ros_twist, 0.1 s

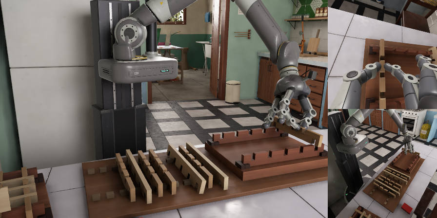R 621 327 114, 55 -32 -77, -27 -94 20, 5, tips 0 -15 175, 30 97 176, 0 13 177, -30 107 171. Base. Camera 1189 -522 415, -83 50 -26, 51 86 0

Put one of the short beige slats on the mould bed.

twist: {linear: {x: 0.001, y: 0.014, z: -0.003}, angular: {x: 0.00, y: 0.00, z: 0.00}}
gripper: {position: 0.000}
thumb: {thumb_x: 0.000, thumb_y: 0.000, thumb_z: 0.000}
index: {index_x: 0.000, index_y: 0.000, index_z: 0.000}
middle: {middle_x: 0.000, middle_y: 0.000, middle_z: 0.000}
ring: {ring_x: 0.000, ring_y: 0.000, ring_z: 0.000}
cmd_vel: {linear: {x: 0.000, y: 0.000}, angular: {z: 0.00}}
